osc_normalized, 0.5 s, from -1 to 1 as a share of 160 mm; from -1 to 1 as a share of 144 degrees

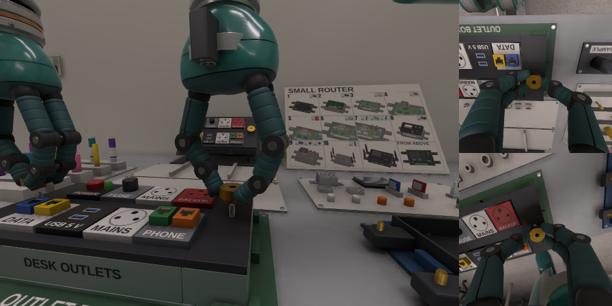R 360 29 76, -1 -3 -100, -30 -95 3, 16, tips 0 -16 145, 12 17 146, -12 16 146. L 375 265 76, -1 -4 -100, 10 99 -4, 16, tips 0 17 145, 12 -17 146, -12 -16 146. Base. Camera 184 10 134, 98 11 -16, 11 -99 0

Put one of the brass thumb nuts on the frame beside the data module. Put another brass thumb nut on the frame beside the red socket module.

[0.016, 0.004, -0.025, -0.009, -0.003, 0.051, 0.99, 0.000, 0.000, 0.000, 0.000, 0.000, 0.000, 0.000, 0.000, 0.000, -0.004, -0.001, -0.026, -0.006, 0.005, 0.061, 0.98, 0.000, 0.000, 0.000, 0.000, 0.000, 0.000, 0.000, 0.000, 0.000, 0.000, 0.000, 0.000]
